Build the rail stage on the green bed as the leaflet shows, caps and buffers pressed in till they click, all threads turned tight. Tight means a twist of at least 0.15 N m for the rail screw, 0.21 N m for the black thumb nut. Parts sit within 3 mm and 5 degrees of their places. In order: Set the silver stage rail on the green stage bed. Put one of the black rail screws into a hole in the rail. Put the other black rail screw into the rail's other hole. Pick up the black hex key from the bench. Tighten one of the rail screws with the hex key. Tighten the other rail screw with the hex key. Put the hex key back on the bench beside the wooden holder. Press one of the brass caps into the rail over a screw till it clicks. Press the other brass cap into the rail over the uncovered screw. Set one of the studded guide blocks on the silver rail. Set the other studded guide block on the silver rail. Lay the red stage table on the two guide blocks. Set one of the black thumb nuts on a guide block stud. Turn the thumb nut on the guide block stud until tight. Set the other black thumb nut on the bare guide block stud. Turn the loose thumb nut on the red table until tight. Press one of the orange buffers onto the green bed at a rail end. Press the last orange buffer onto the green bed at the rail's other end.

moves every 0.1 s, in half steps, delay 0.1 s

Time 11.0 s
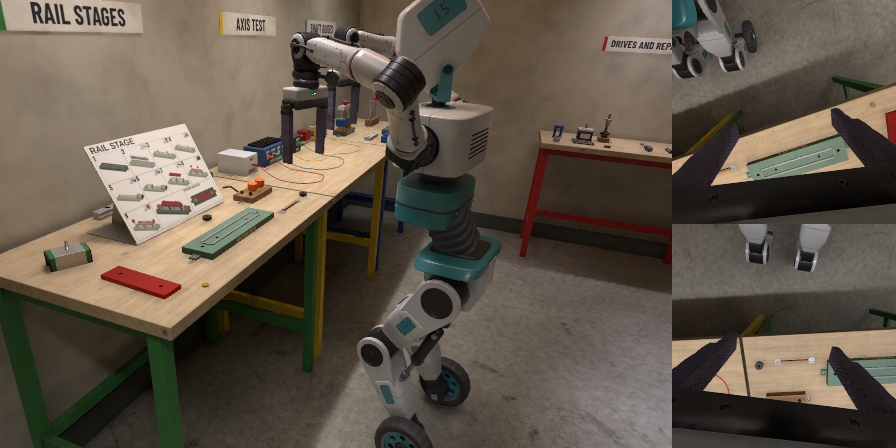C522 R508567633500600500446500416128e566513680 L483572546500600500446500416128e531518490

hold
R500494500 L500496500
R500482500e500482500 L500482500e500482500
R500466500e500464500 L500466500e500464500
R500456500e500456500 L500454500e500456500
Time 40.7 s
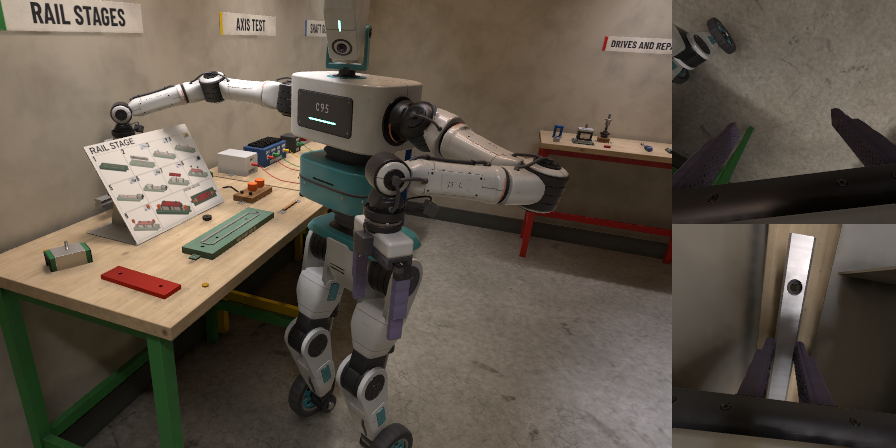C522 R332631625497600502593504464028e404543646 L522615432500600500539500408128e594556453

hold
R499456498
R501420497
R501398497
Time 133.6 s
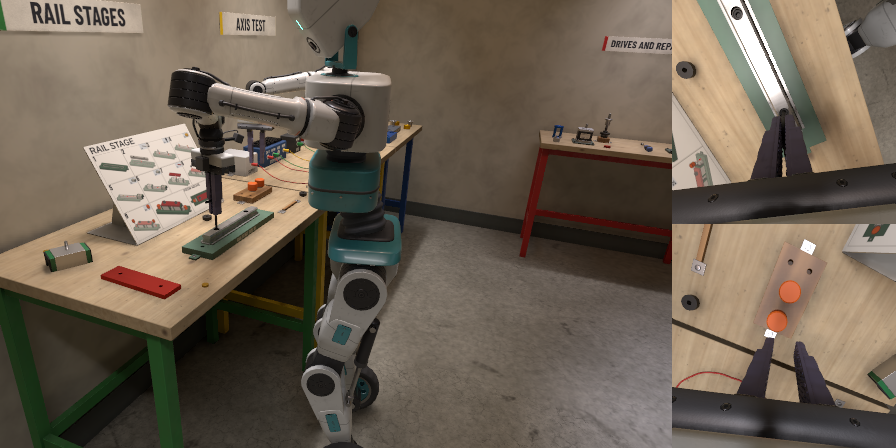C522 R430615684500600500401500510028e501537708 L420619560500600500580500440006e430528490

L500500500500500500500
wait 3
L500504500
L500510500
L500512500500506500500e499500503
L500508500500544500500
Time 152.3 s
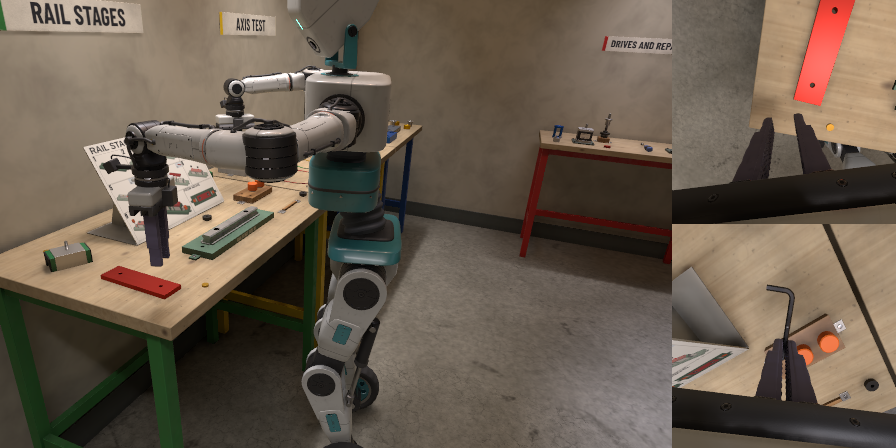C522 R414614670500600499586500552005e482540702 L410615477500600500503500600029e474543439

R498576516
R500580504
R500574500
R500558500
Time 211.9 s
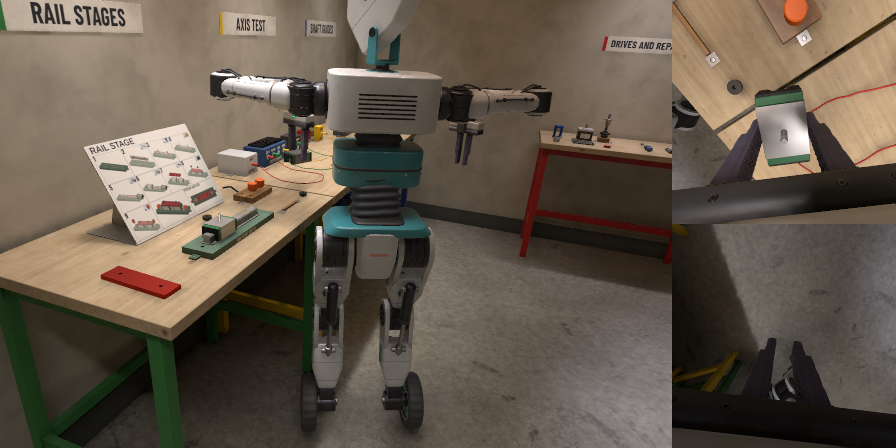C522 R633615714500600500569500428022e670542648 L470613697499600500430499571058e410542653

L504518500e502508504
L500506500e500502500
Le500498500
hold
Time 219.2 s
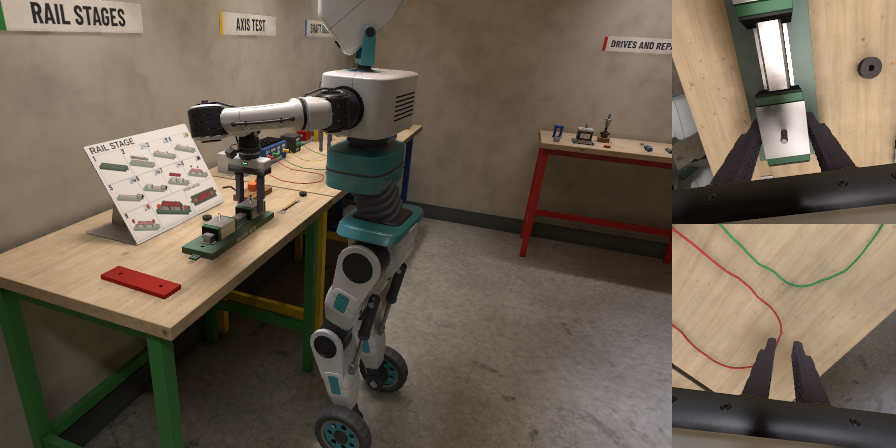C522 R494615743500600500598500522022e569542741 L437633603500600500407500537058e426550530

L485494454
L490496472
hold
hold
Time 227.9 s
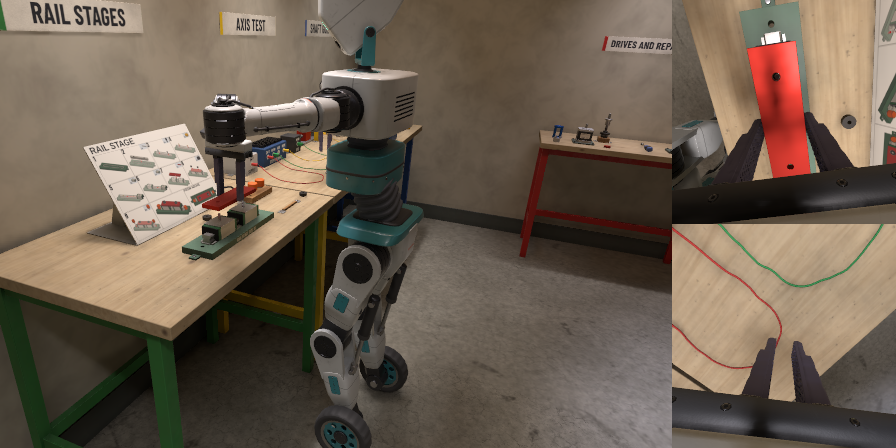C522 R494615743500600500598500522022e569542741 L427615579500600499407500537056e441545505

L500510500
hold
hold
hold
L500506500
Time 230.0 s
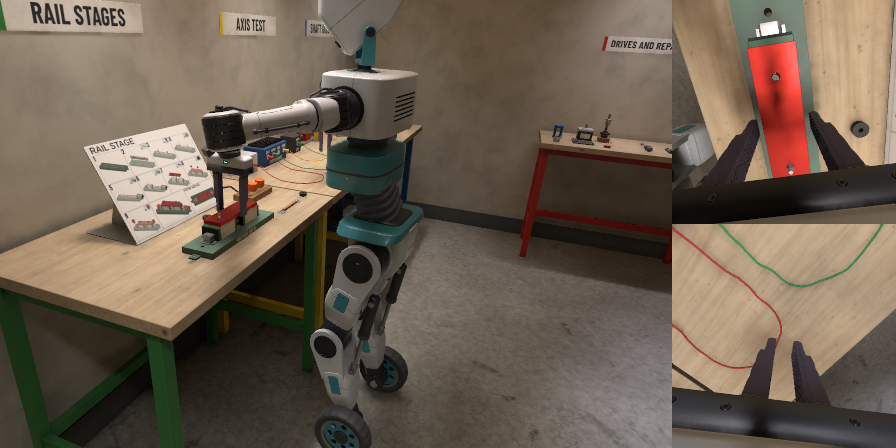C522 R494615743500600500598500522022e569542741 L427626579500600500407500537070e441549506

L500474500
L502452504500500500474
L511456521
L523472544
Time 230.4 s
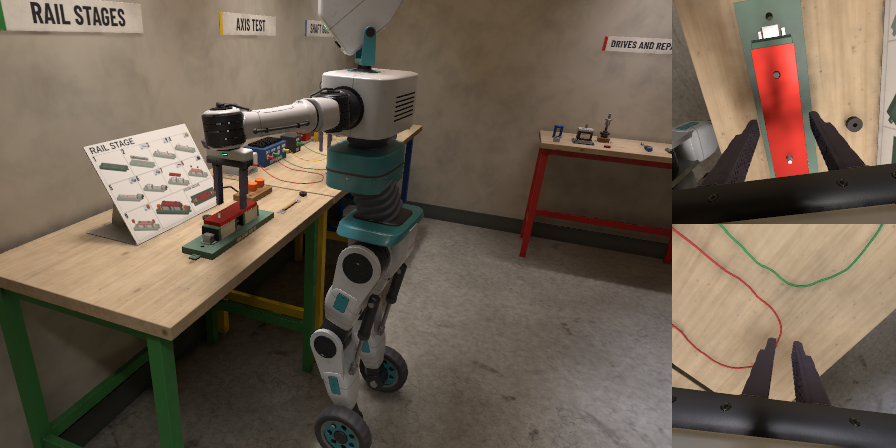C522 R494615743500600500598500522022e569542741 L428619580500600500407500537070e441547506

L536492570500504500500e453498563
L544506588500506500500
L546514593500506500500
L548516593502504499500
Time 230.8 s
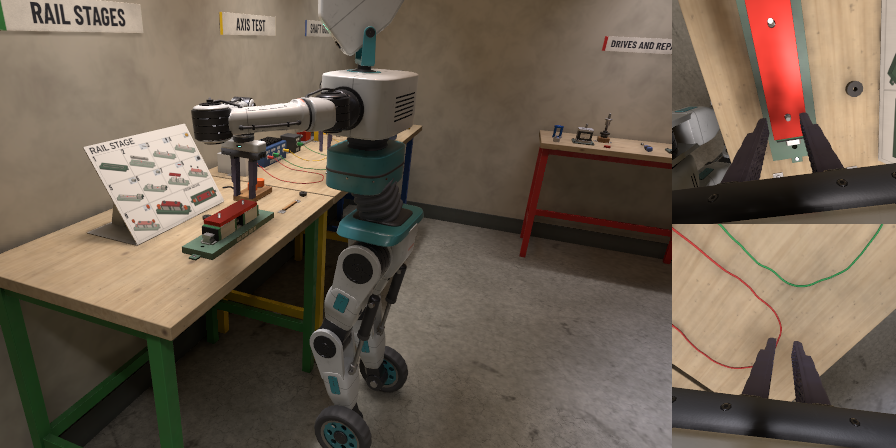C522 R494615743500600500598500522022e569542741 L436618596499600499408500540044e431547519

L548514593502504499500
L548514593502506499500
L549514595502506499500e481510614
L549514595500506500500
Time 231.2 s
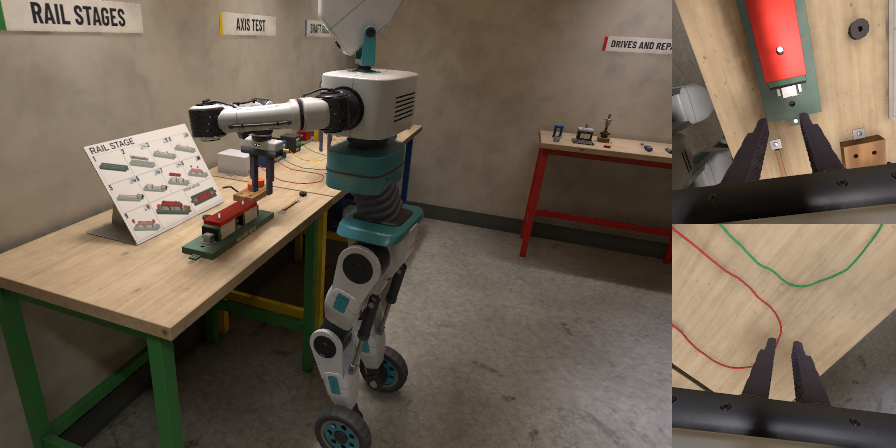C522 R494615743500600500598500522022e569542741 L447621617500600500410500543044e423551543

L546514593502506499500
L548516593502504499500
L548514593502504499500
L546514593502506499500
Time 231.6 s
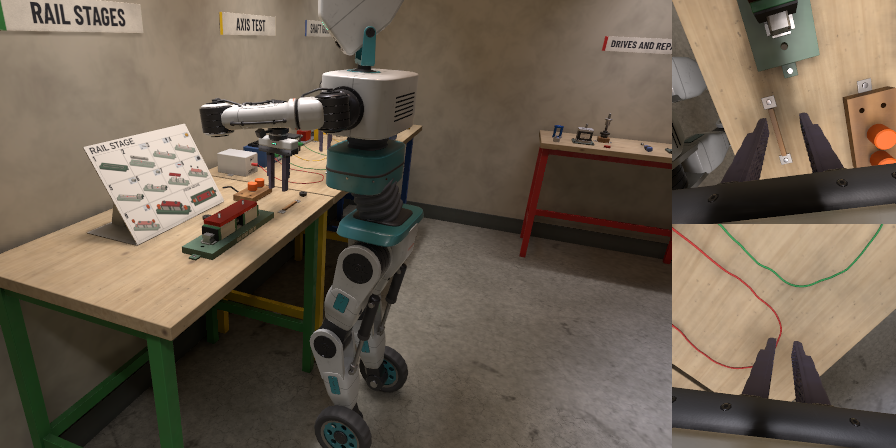C522 R494615743500600500598500522022e569542741 L458625637500600499412500547044e423554568

L546514593502506499500
L548514593503506501500e538502595
L548514593503506501500
L545516592503506501500
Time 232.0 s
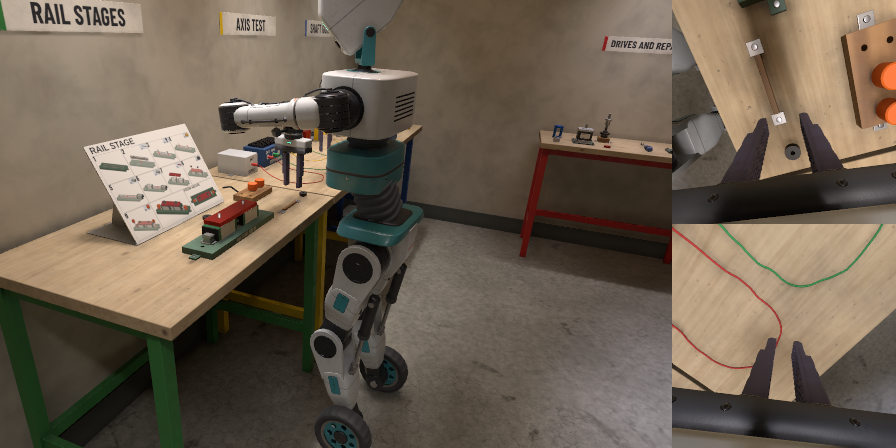C522 R494615743500600500598500522022e569542741 L468628658500600499414500551044e430556590

L536522574
L524526551502502499500
L511526526
L503520507
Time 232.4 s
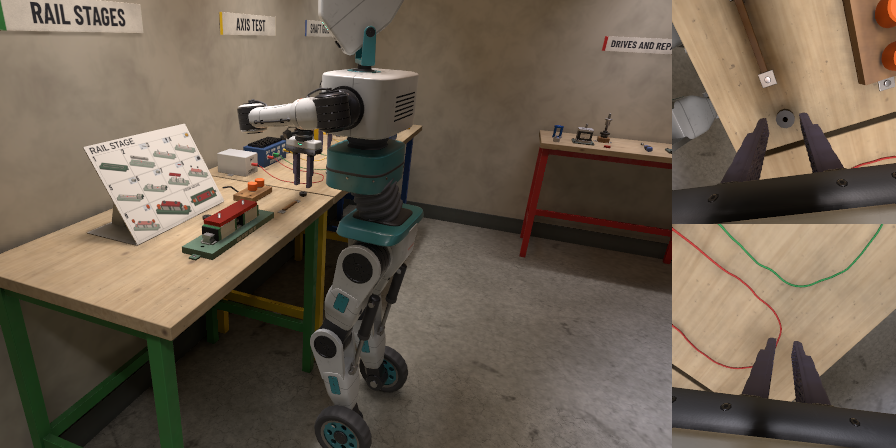C522 R494615743500600500598500522022e569542741 L475632672500600499415501553044e440559606

L500510500
hold
hold
L498514501
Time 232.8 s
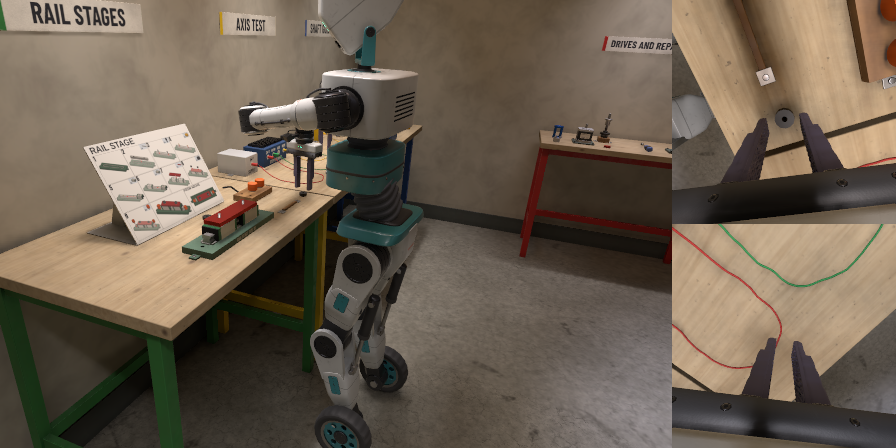C522 R494615743500600500598500522022e569542741 L476635672500600500415500553044e441561606

L498528501
L500534500
L500530500
L498518501
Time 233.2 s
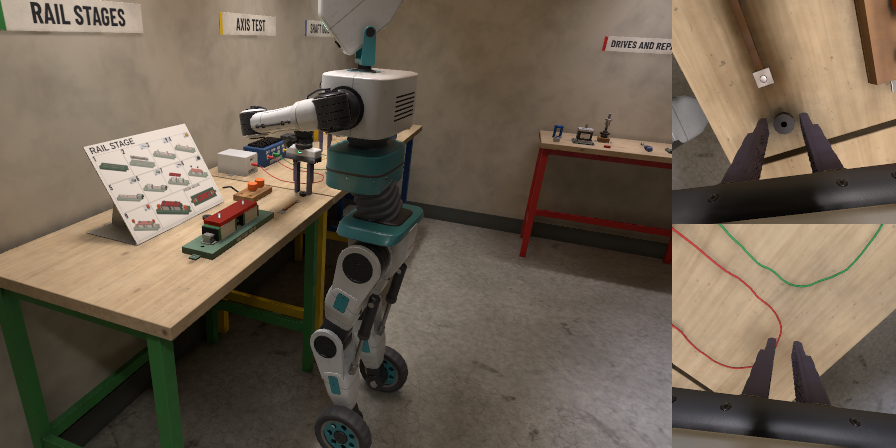C522 R494615743500600500598500522022e569542741 L476641673500600500415500553044e442563606

hold
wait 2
L500500500500500500460
L500500500500500500460
L500500500500500500460
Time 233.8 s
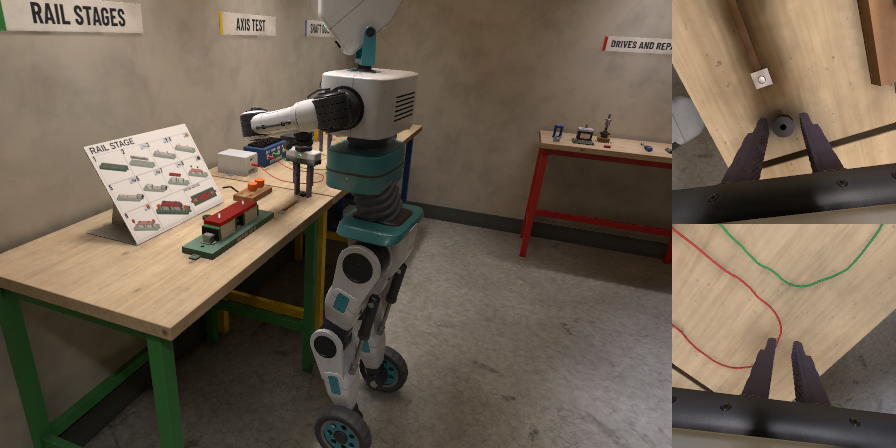C522 R494615743500600500598500522022e569542741 L475642673500600500415500553044e442564606

hold
L500500500500500500469
hold
L498488496
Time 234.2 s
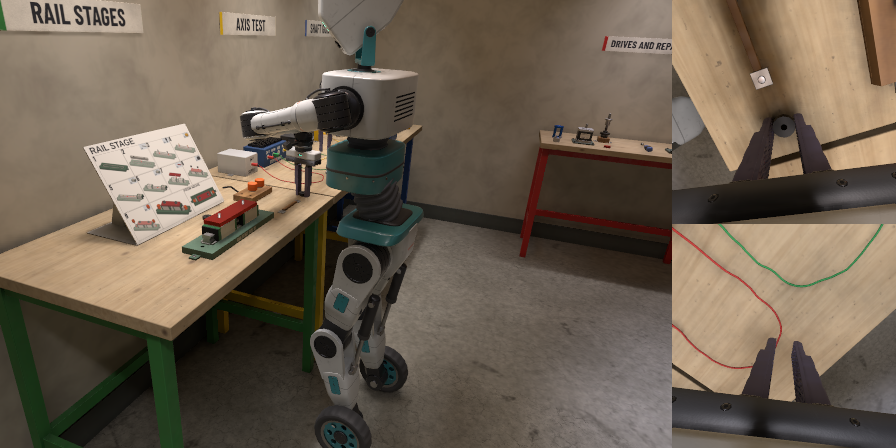C522 R494615743500600500598500522022e569542741 L475642673500600500415500553029e442564606

L496466491
L490458481500486500500
L482466467500464500500e473482472
L475472452498442501500e468486459
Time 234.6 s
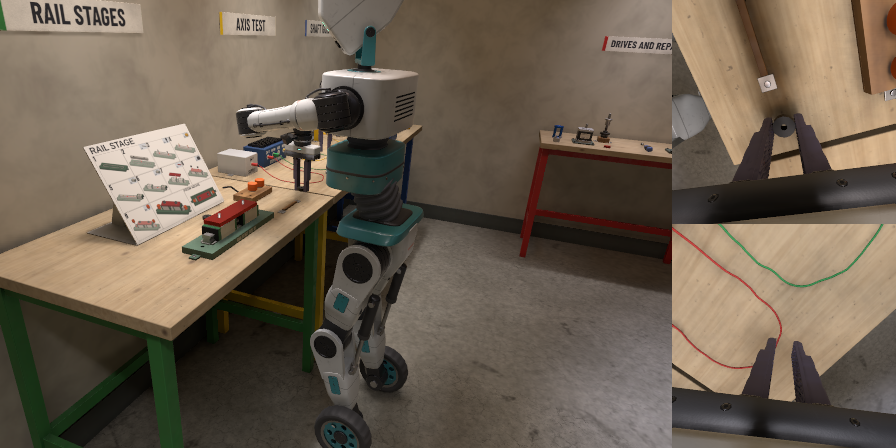C522 R494615743500600500598500522022e569542741 L474636669500600501411500546029e440562604

L470472443498426501500e466492449
L467470438499416498500e464496439
L464470430499412498500
L463468429497412499500
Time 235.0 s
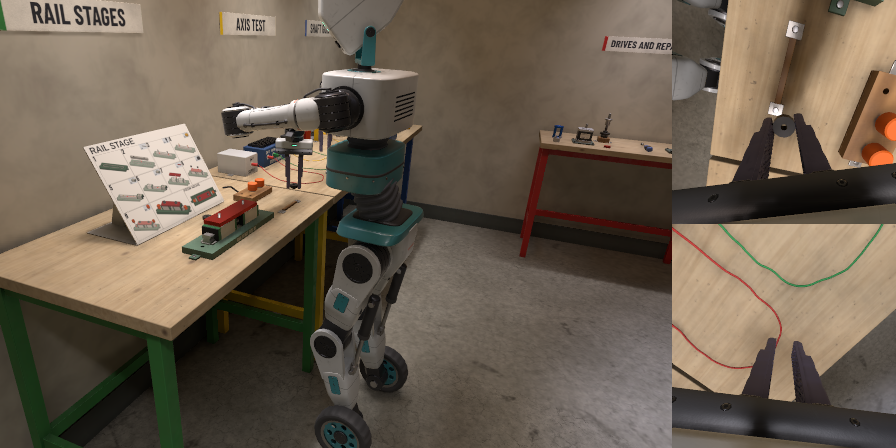C522 R494615743500600500598500522022e569542741 L467629657500600501401500489029e432560592

L463468427498414501500
L461468428498414501500
L461468428499414498500
L463468427499414498500e484484422
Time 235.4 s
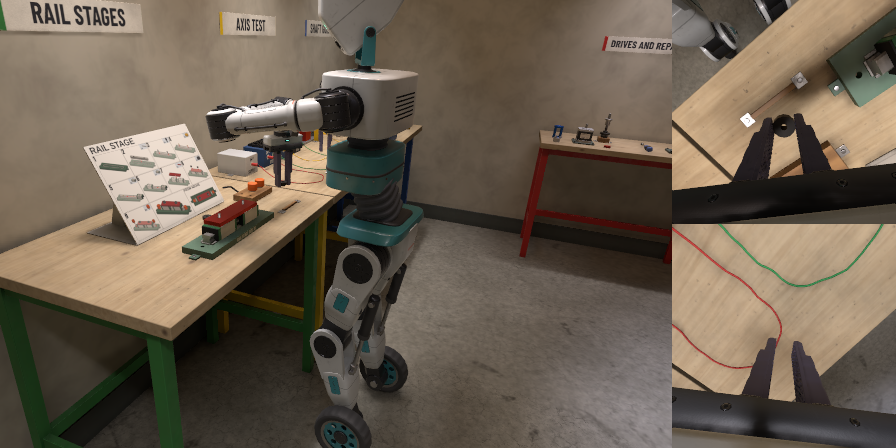C522 R494615743500600500598500522022e569542741 L458622641500600501428500430029e425559575

L463468427498412501500
L461466428498412501500
L461468429499414498500
L463468427499414498500
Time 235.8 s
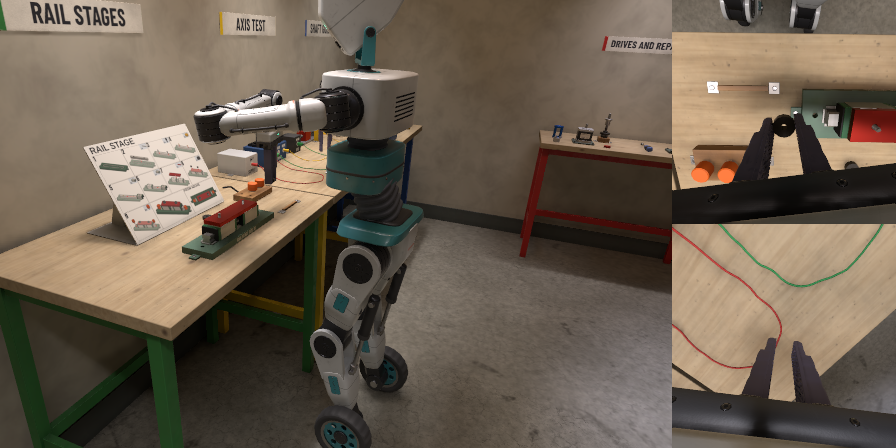C522 R494615743500600500598500522022e569542741 L449614624500600501487501401029e422556557

L463468427498414501500
L461468429498414501500
L462468431497414499500
L466472434499414498500e522480430
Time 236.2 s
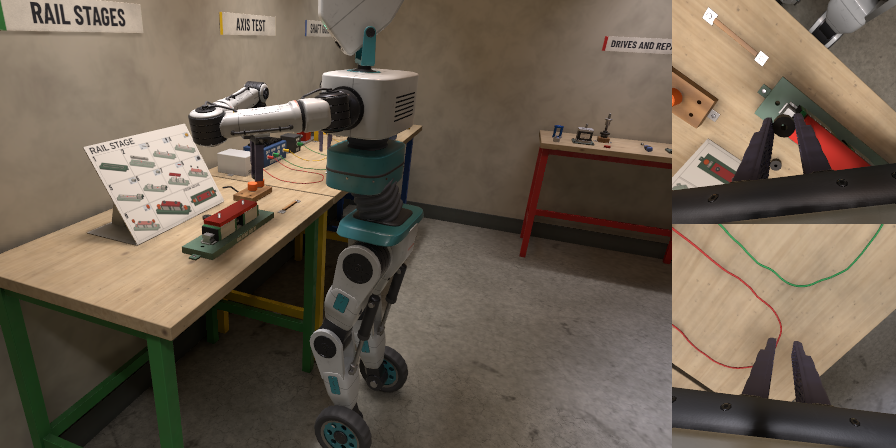C522 R494615743500600500598500522022e569542741 L441607608500600501551501414029e424553538

L470476443500412500500e523476436
L475484452498430501500e520484450
L478498459498462501500
L486510471500486500500
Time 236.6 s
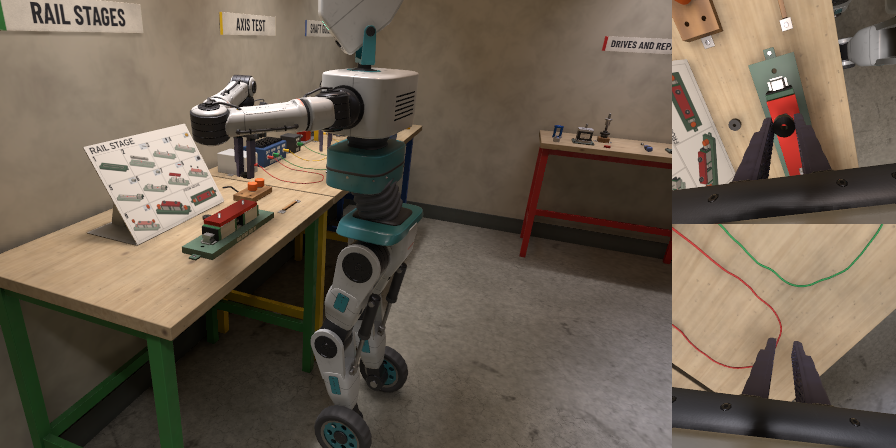C522 R494615743500600500598500522022e569542741 L434603596500600500589500455029e429549524

L493516488500496500500
L499514498
hold
hold
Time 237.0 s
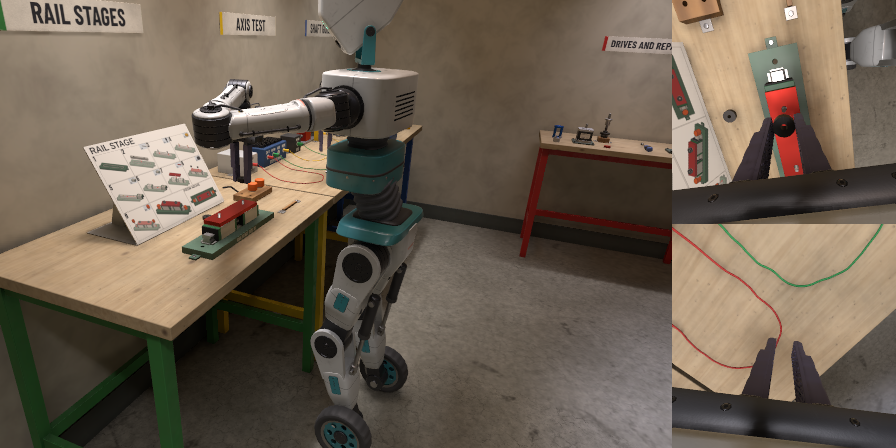C522 R494615743500600500598500522022e569542741 L433606594500600500591500458029e431550519

hold
L500522500
L500546500
L498556501
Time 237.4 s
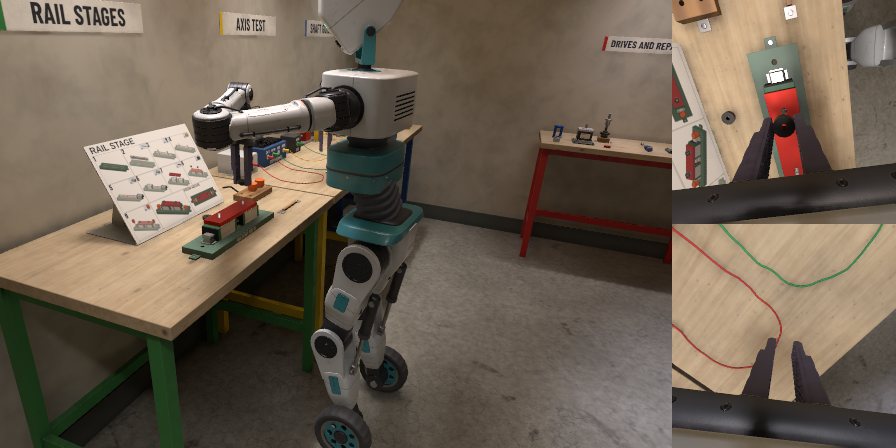C522 R494615743500600500598500522022e569542741 L433609594500600500591500458029e431551519

L498554501
L500542500
L500528500
L500514500
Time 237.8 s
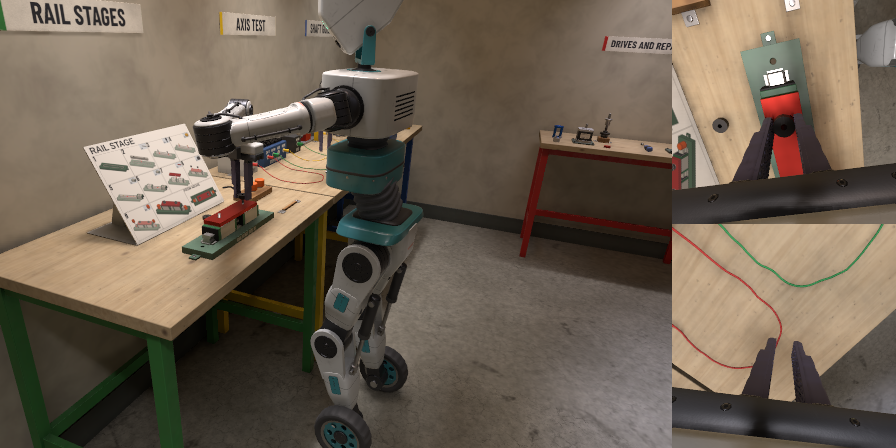C522 R494615743500600500598500522022e569542741 L433620594500600500591500458029e432555519

hold
hold
L500502500
L500506500500508500500
L500506500500544500500
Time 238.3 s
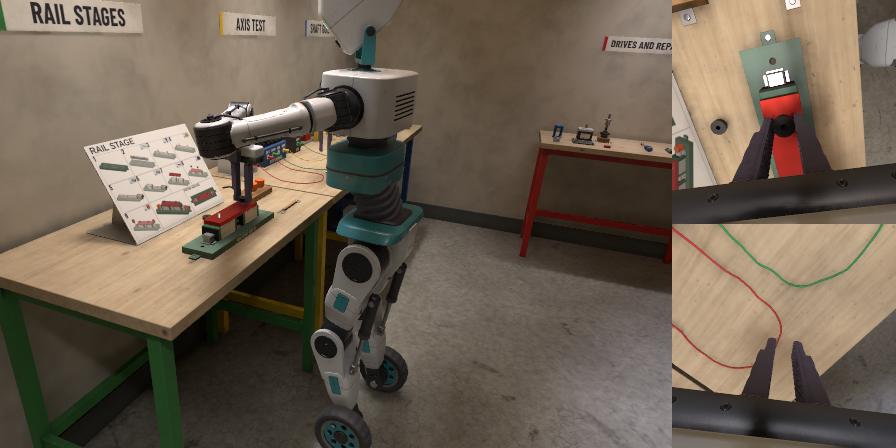C522 R494615743500600500598500522022e569542741 L433621594500600500591500458029e433556519

L500500500500584500500
L500500500500602500500e497490503
L500500500500604500500
L500500500500606500500
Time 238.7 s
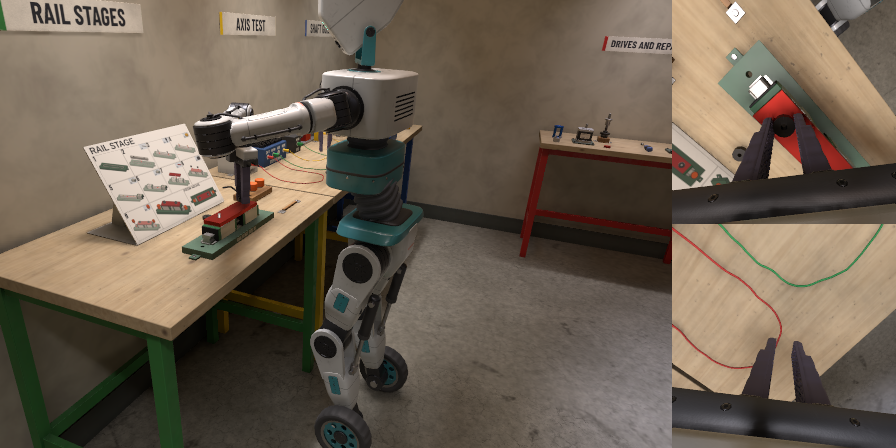C522 R494615743500600500598500522022e569542741 L433622594500600500557500418029e432555518

L500500500500606500500
L501500502500606500500
L501500502500604500500
L501500502500604500500e498492501
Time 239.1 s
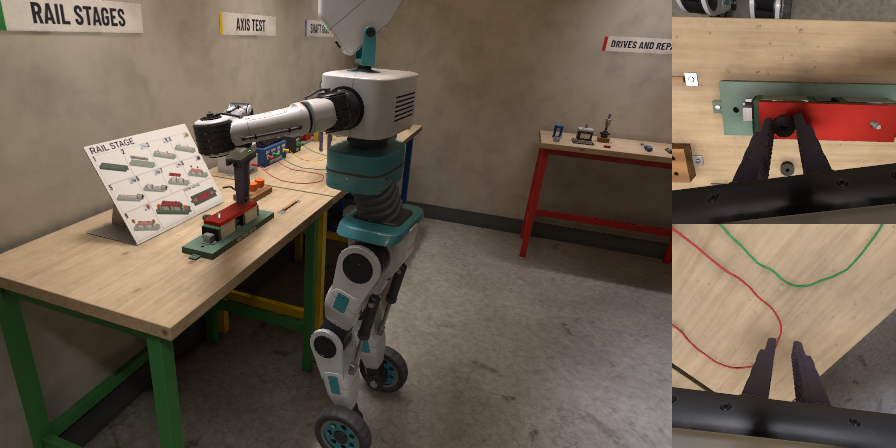C522 R494615743500600500598500522022e569542741 L433622594500600500470500405029e432555518

L501500502500606500500
L501500502500606500500
L501500502500606500500
L501500502500606500500
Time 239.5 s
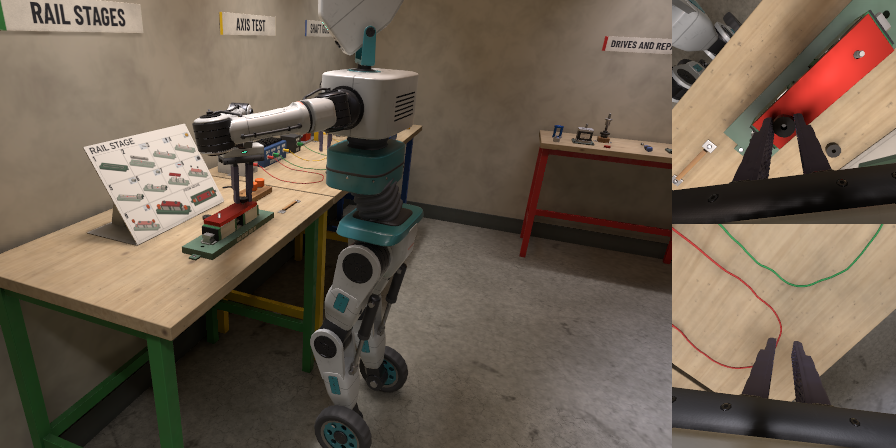C522 R494615743500600500598500522022e569542741 L433622594500600500411500455029e432554519

L501500502500606500500e498494501
L501500502500606500500
L501500502500606500500
L501500502500606500500e498492501
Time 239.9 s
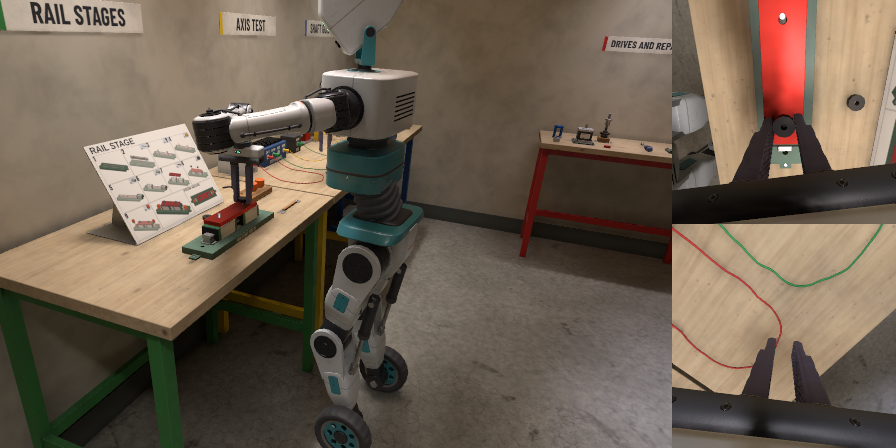C522 R494615743500600500598500522022e569542741 L433622594500600500406500534029e432553519

L501500502500606500500
L501500502500604500500
L501500502500604500500
L501500502500606500500
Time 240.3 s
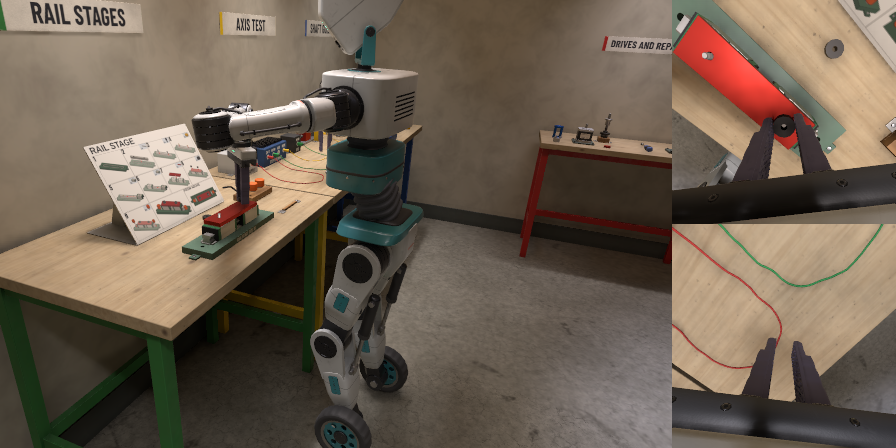C522 R494615743500600500598500522022e569542741 L433622594500600500459500591029e432552519

L501500502500606500500
L501500502500606500500e498492501
L501500502500606500500
L501500502500606500500
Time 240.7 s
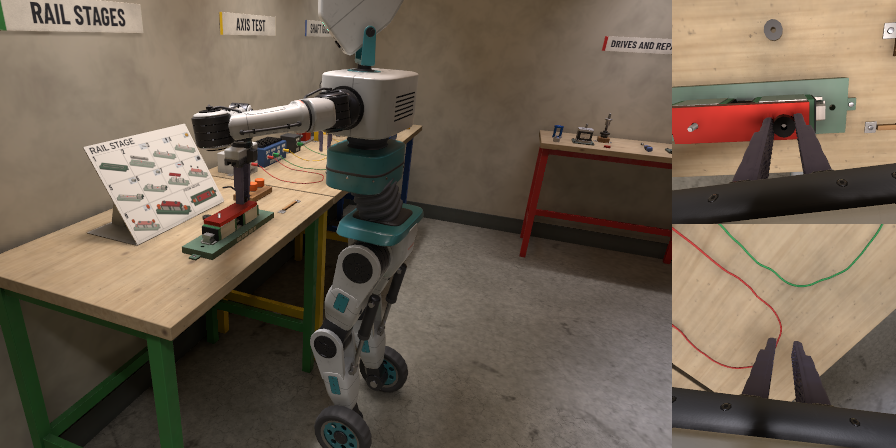C522 R494615743500600500598500522022e569542741 L433622594500600500537500593029e432551519

L501500502500606500500
L501500502500606500500
L501500502500598500500e499494498
L500500500500560500500
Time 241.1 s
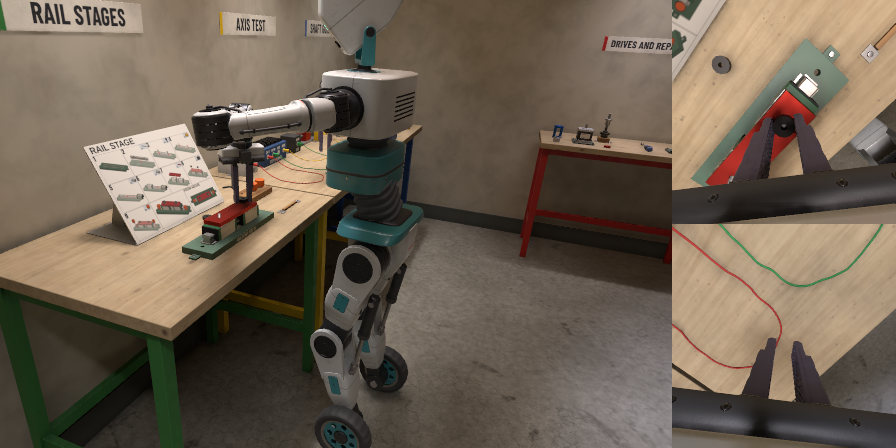C522 R494615743500600500598500522022e569542741 L433622594500600500593500538029e432551519

L500500500500522500500
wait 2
L501500502500500500510
L501500502500500500508
hold
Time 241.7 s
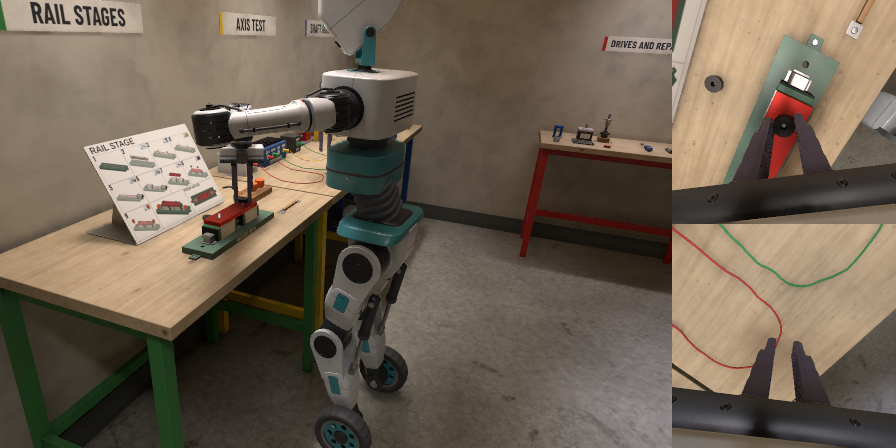C522 R494615743500600500598500522022e569542741 L433622594500600500598500520029e432550519

hold
hold
hold
L499502498500492500500
